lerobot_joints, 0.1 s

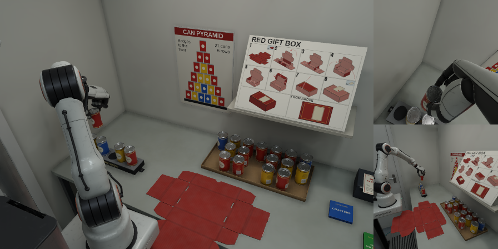R joints -47 15 103 -49 40 71, 545 448 257, 1 22 -98, 100 -6 0, 27, tips 21 34 176, 22 101 178, 9 63 89, -15 60 80, -31 59 72. Torso joints 525. Base. Camera -332 -517 1011, 72 38 -58, 42 -90 -6
{"j1.pos": -47.3, "j2.pos": 15.3, "j3.pos": 102.5, "j4.pos": -48.6, "j5.pos": 40.2, "j6.pos": 71.1, "grip.pos": 20, "thumb_x.pos": 20.8, "thumb_y.pos": 33.6, "thumb_z.pos": 176.2, "index_x.pos": 21.9, "index_y.pos": 100.9, "index_z.pos": 177.5, "middle_x.pos": 9.5, "middle_y.pos": 62.8, "middle_z.pos": 89.3, "ring_x.pos": -14.5, "ring_y.pos": 60.2, "ring_z.pos": 79.6, "little_x.pos": -31.3, "little_y.pos": 59.4, "little_z.pos": 72.4, "t1.pos": 524.6, "forward.pos": 0.0, "left.pos": 0.0, "turn_left.pos": 0.0}

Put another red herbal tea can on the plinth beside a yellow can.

{"j1.pos": -50.1, "j2.pos": 18.7, "j3.pos": 98.8, "j4.pos": -42.9, "j5.pos": 36.1, "j6.pos": 64.3, "grip.pos": 9, "thumb_x.pos": 25.8, "thumb_y.pos": 64.6, "thumb_z.pos": 167.2, "index_x.pos": 25.6, "index_y.pos": 70.3, "index_z.pos": 169.0, "middle_x.pos": 9.5, "middle_y.pos": 63.3, "middle_z.pos": 89.2, "ring_x.pos": -14.7, "ring_y.pos": 60.9, "ring_z.pos": 79.1, "little_x.pos": -30.5, "little_y.pos": 59.1, "little_z.pos": 72.7, "t1.pos": 524.6, "forward.pos": 0.0, "left.pos": 0.0, "turn_left.pos": 0.0}
